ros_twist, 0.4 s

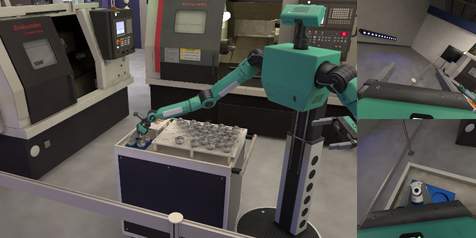R 700 -717 58, 61 -29 -73, -43 -90 0, 26. L 487 453 500, 90 -43 -7, -39 -87 31, 110. Base. Camera 1451 994 973, -50 -77 -39, -84 55 0

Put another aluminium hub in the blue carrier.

right_twist: {linear: {x: 0.000, y: 0.001, z: 0.000}, angular: {x: 0.01, y: 0.00, z: 0.00}}
right_gripper: {position: 0.038}
left_twist: {linear: {x: 0.000, y: 0.000, z: 0.000}, angular: {x: 0.00, y: 0.00, z: 0.00}}
left_gripper: {position: 0.110}
cmd_vel: {linear: {x: 0.000, y: 0.000}, angular: {z: 0.000}}
